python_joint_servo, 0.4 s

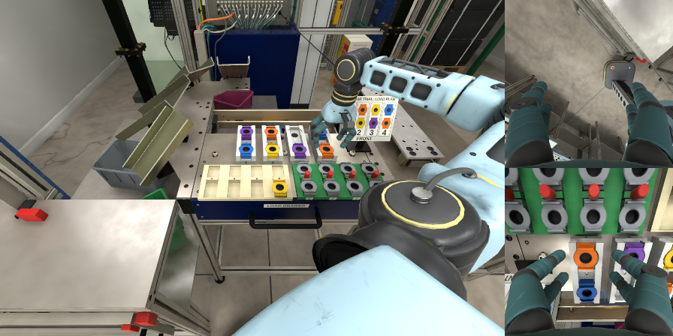R joints 71 107 -75 102 95 -86 -53, 323 -558 79, 0 0 -100, 66 75 0, 63, tips 19 -40 131, 19 40 131, -19 40 131, -19 -39 131. L joints 7 145 2 69 -39 115 -102, 328 464 448, 0 0 -100, 0 -100 0, 112, tips 19 66 131, 19 -66 131, -19 -66 131, -19 66 131. Torso joints 707. Base. Head -42 48. Camera 110 -53 505, 50 -45 -75, -67 -74 0
right.servo_j([1.240, 1.867, -1.306, 1.779, 1.656, -1.497, -0.925])
right.gripper.move(0.063)
right.move_thumb(0.019, -0.040, 0.131)
right.move_index(0.019, 0.040, 0.131)
right.move_middle(-0.019, 0.040, 0.131)
right.move_ring(-0.019, -0.039, 0.131)
left.servo_j([0.129, 2.525, 0.029, 1.210, -0.678, 2.006, -1.773])
left.gripper.move(0.112)
left.move_thumb(0.019, 0.066, 0.131)
left.move_index(0.019, -0.066, 0.131)
left.move_middle(-0.019, -0.066, 0.131)
left.move_ring(-0.019, 0.066, 0.131)
torso.move(0.707)
base.move(0.000, 0.000, 0.000)
head.move(-0.732, 0.839)

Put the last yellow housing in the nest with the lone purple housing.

right.servo_j([1.266, 1.874, -1.309, 2.022, 1.640, -1.503, -0.690])
right.gripper.move(0.064)
right.move_ring(-0.019, -0.040, 0.130)
left.servo_j([0.130, 2.525, 0.028, 1.212, -0.679, 2.005, -1.772])
head.move(-0.730, 0.838)
